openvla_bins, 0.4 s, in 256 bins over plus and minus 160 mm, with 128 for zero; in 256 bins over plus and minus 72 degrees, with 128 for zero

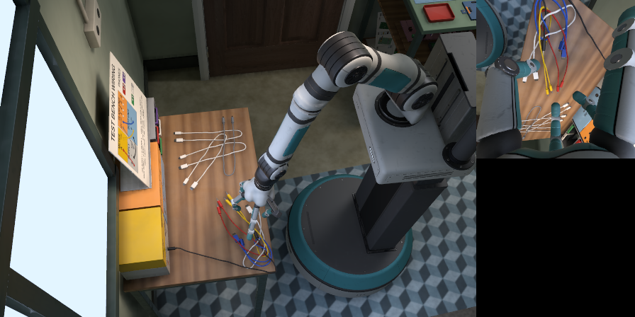R 40 162 1551, -24 57 78, -90 -44 4, 73, tips 0 -53 147, 113 -37 129, 24 33 143, -24 33 143, -113 -36 129. Base. Camera 2360, 0 -50 -87

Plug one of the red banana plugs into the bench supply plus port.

127 129 133 134 121 112 67 128 139 120 128 128 128 122 119 124 134 119 124 128 128 128 128 128 128
